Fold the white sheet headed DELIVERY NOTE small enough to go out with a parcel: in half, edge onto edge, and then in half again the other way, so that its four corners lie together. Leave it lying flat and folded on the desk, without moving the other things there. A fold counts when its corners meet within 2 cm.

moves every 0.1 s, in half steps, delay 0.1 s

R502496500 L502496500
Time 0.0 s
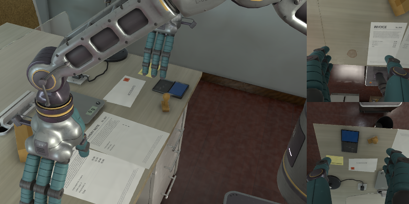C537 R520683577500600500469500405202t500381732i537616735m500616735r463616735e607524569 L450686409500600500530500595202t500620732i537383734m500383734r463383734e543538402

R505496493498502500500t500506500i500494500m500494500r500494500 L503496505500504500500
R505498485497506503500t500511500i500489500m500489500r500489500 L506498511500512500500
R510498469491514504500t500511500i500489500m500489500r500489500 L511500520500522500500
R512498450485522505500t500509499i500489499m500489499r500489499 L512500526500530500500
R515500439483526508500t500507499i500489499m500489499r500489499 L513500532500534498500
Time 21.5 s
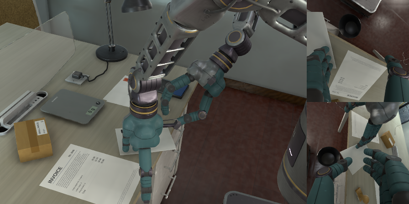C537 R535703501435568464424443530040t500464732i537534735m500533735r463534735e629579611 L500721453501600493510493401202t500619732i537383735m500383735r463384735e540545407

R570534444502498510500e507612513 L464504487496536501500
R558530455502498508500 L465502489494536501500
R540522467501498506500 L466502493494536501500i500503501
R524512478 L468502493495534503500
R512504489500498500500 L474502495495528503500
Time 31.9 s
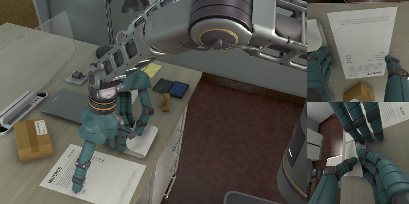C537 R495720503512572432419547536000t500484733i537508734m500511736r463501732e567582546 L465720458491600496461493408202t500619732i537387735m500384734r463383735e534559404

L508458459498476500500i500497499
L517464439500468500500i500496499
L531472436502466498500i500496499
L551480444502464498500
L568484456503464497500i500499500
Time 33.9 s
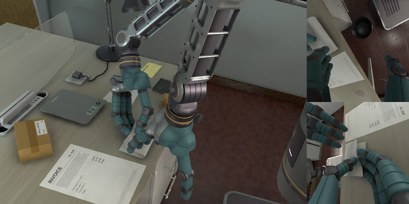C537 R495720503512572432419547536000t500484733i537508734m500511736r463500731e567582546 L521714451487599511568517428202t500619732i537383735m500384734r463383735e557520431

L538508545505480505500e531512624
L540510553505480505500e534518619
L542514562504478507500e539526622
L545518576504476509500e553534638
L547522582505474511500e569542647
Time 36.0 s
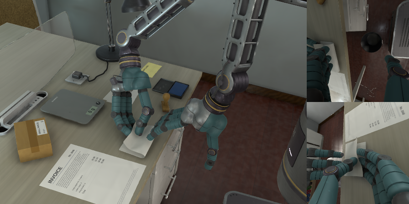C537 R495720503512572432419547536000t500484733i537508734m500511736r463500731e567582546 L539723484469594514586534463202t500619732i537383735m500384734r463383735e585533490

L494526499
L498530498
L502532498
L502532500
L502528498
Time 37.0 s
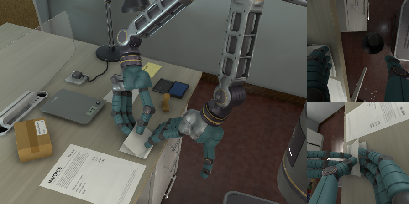C537 R495718503512572432419547536010t500479732i537518734m500518735r463513733e568580546 L538734484467593515585537463202t500620732i537381734m500381733r463380734e581546496

R490484502502500508500i500509500m500510500r500515501 Lr500505502
R483482506504500509500t500496500r500514501 L503502497i500505502m500504502r500505502
R474476512505500513500r500506500 L505490497r500505502
R467464517508500519500r500501500 L505476493i500505502m500504502r500506502
R480450521511500524500 L497462478m500503501
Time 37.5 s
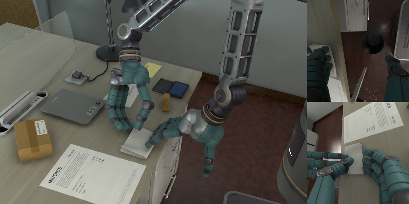C537 R489713507503576435415536538029t500470732i537527734m500527735r463530734e569573548 L539733484467593514586536462202t500620732i537385735m500384736r463385735e582543494

R496436521512500526500 L487456460i500499500m500500499r500501500
R515430521512500526500r500498500 L478472445m500499499r500497499e458478450
R525434519511500524500 L471498441i500498499m500498499
R524450515508498517500 L476520458
R516468509504498507500 L491532479
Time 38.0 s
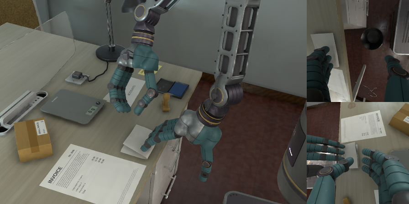C537 R491698512485581443409511540029t500470732i537527734m500527735r463528734e582546554 L533729472469594514586534462202t500619732i537384735m500384735r463384735e572539484

R507484503 L499532494
R504494499500498498500 L502526498
L502514500
L503506497i500501501
R500498498 L501490494497504495500r500502501
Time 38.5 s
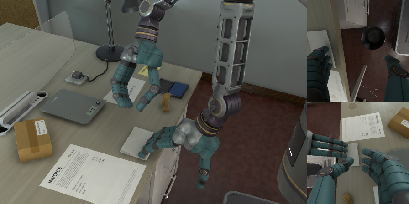C537 R492696513485581444409510540029t500470732i537527734m500527735r463528734e583544554 L533734471467593515585536463202t500619732i537381734m500381734r463381734e571546487

L499472488496510493500m500503501r500503502
L492452481494518493500i500502501
L485444477494524491500m500501500r500501500
L474454477492530492500
L462472478490532494500m500499500
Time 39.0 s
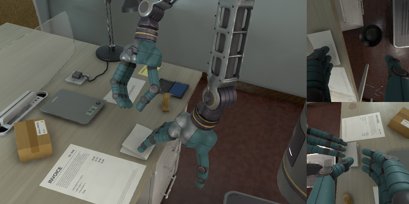C537 R492696513485581444409510540029t500470732i537527734m500527735r463528734e582544554 L530724467475596515578529445202t500620732i537383735m500384735r463384735e567532472

L457484481489534496500r500499500e467482432
L458484485489534496500e466486428
L460484486491532496500e461486416
L460484484491532496500
L462486484491532498500
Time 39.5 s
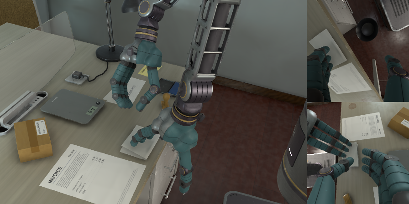C537 R492696513485581444409510540029t500470732i537527734m500527735r463528734e582544554 L519721462484598511557519420202t500619732i537384735m500383735r463383735e558527451

L464486485491530498500
L464486487493528497500
L462486486493530497500e457524368
L462486484493532497500e465530385
L464486487493532497500e468534401
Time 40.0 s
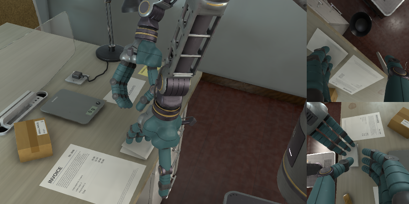C537 R492696513485581444409510540029t500470732i537527734m500527735r463528734e583544554 L508718458489599505530508405202t500619732i537384735m500383735r463383735e548530420

L463486488493532497500e473534422
L464488485493532495500e479534441
L464488485493532495500e482532457
L462486486491534498500e485530468
L462486486492534500500
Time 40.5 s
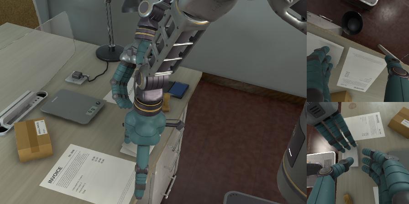C537 R492696513485581444409510540029t500470732i537527734m500527735r463528734e583544554 L498715454494600499498498400202t500619732i537384735m500383735r463383735e544537405

L462488486491532498500
L460486486489532498500
L460486486489534498500
L463488488490530500500
L469490488492524500500
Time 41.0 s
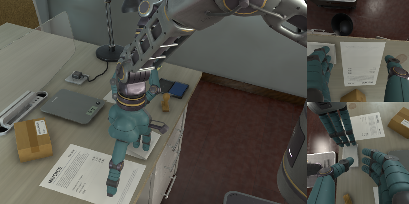C537 R492696513485581444409510540029t500470732i537527734m500527735r463528734e583544554 L487712450496599491466490406202t500619732i537384735m500383735r463383735e541543402

L482492494494514501500
L493494497498506502500
hold
hold
hold
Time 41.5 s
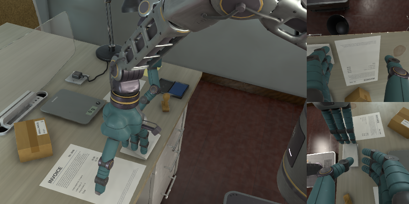C537 R492696513485581444409510540029t500470732i537527734m500527735r463528734e583544554 L484712449495599489460488409202t500619732i537384735m500383735r463383735e540543402

hold
L505508505500496500500
L508520508500494500500
L506532507
L503534503
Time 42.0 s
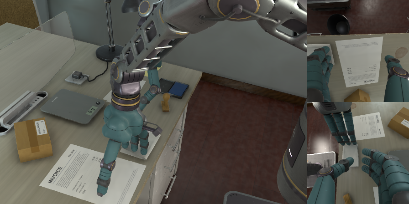C537 R492696513485581444409510540029t500470732i537527734m500527735r463528734e583544554 L485716450496599489462488408202t500619732i537384735m500383735r463383735e539546404

L504532501
L502524500
L504514499
L503508497
L504496499i500501500
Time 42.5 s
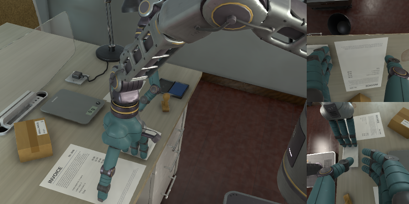C537 R492696513485581444409510540029t500470732i537527734m500527735r463528734e583544554 L485721450497600492462491408202t500619732i537382734m500382734r463382734e537550403

L502482500
L505468493
L507462486
L508488488
L503520495
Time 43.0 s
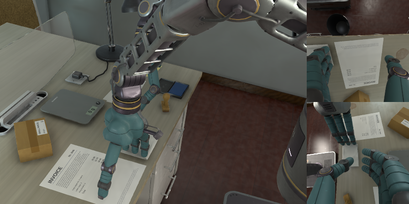C537 R492696513485581444409511540029t500470732i537527734m500527735r463528734e583544554 L486716448495599489462488408202t500619732i537384735m500383735r463383735e540545403

L502536498
L500528500
hold
L504508499
hold
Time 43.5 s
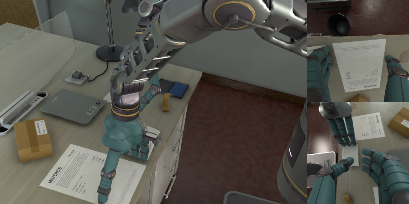C537 R492696513485581444409510540029t500470732i537527734m500527735r463528734e583544554 L485721448496600492462491408202t500619732i537382734m500382734r463382734e538549402

L504504499i500501501m500502501
L504496499m500502501r500502501
L504484499i500501501
L504464499m500502501e505486511
L502444500m500501500
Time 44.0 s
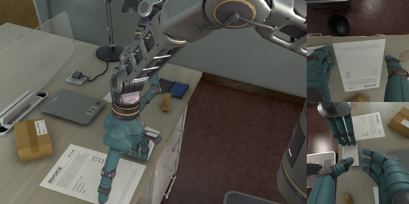C537 R492696513485581444409511540029t500470732i537527734m500527735r463528734e583544554 L486718448496599490462489408202t500619732i537383735m500383735r463384735e539547402

L496432493
L494432481r500499500
L490436473m500499499r500499499
L489442470m500499500
L492456475
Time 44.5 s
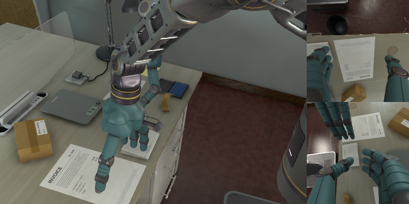C537 R492696513485581444409511540029t500470732i537527734m500527735r463528734e583544554 L483701443495599489462488408202t500619732i537383735m500384735r463383735e545536397

L497472484
L498486492
hold
L502498502
hold
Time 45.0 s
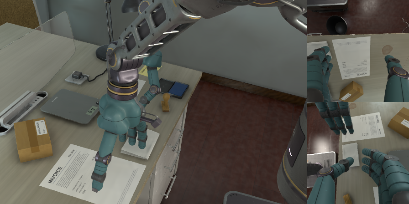C537 R492696513485581444409511540029t500470732i537527734m500527735r463528734e583544554 L483698441495599489462488408202t500619732i537383735m500383735r463383734e546534395

hold
L502496500
hold
L502494500
hold
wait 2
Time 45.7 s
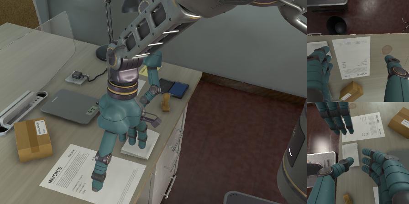C537 R492696513485581444409511540029t500470732i537527734m500527735r463528734e583544554 L483698441495599489462488408202t500619732i537383735m500383735r463383734e546534395

L507510505500498500500
L515524511500494500500
L525546521500490500500
L530558526498488500500
L527560521498490502500
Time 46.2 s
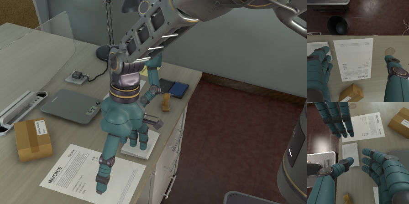C537 R492696513485581444409510540029t500470732i537527734m500527735r463528734e583544554 L486705444497599489467488406202t500619732i537383735m500383735r463383734e543539400

L519550514500494502500
L511542506e481538508
L506538501e480540504
L502534500
L500526500
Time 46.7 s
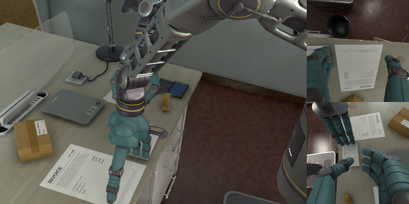C537 R492696513485581444409510540029t500470732i537527734m500527735r463528734e583544554 L489719446497599488471488405202t500619732i537383735m500383735r463383734e539546404

L502514500
Li500501500m500501500
hold
Lr500502501
L504496499m500503501
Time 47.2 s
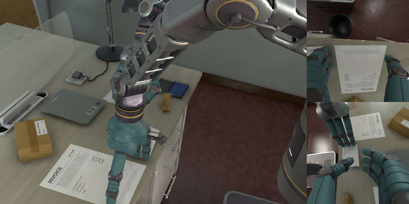C537 R492696513485581444409510540029t500470732i537527734m500527735r463528734e582544554 L489721447498600492471492405202t500619732i537382734m500382734r463382734e538548401

L504486499i500502501
L502466500i500502501
L502446500i500502501
L502434498i500501500m500499500
L501432494m500499500
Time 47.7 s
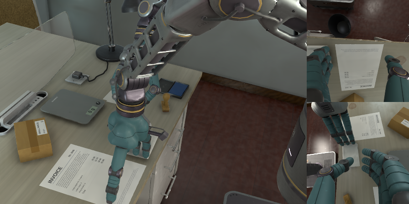C537 R492696513485581444409511540029t500470732i537527734m500527735r463528734e583544554 L489714446496599489471489405202t500620732i537384735m500384735r463383735e542540402

L498432492i500499500
L498438490
L500452490i500499500
L500470492
L502486498
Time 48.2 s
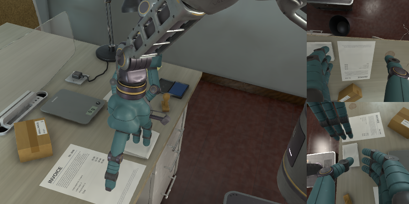C537 R492696513485581444409511540029t500470732i537527734m500527735r463528734e583544554 L489699444496599489471488405202t500620732i537383735m500383735r463383735e547532398

hold
hold
L502496500
hold
hold
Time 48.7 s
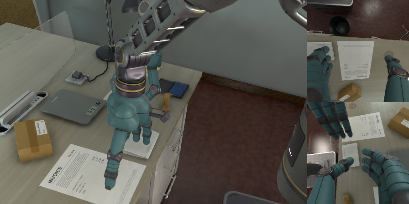C537 R492696513485581444409511540029t500470732i537527734m500527735r463528734e583544554 L488698444496599489471488405202t500619732i537383735m500383735r463383735e547532398

hold
hold
hold
hold
hold
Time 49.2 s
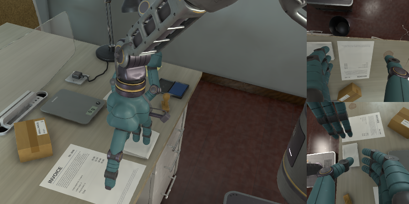C537 R492696513485581444409511540029t500470732i537527734m500527735r463528734e583544554 L488698444496599488471488405202t500619732i537383735m500383735r463383735e547532398

done
